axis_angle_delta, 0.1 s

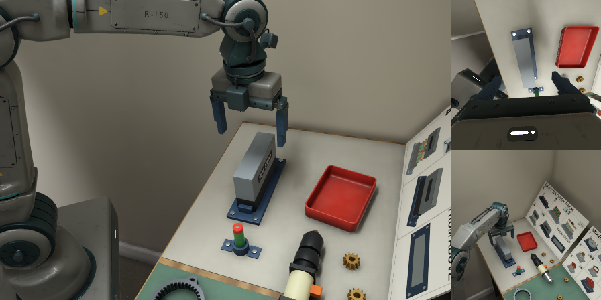R 510 14 154, -1 0 -100, 76 -65 -1, 110. Camera 385 -561 604, 10 77 -63, 97 -23 -13

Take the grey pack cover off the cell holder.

position: 0.6 0.2 -1.0; rotation: 0.10 -0.04 0.99 4.0
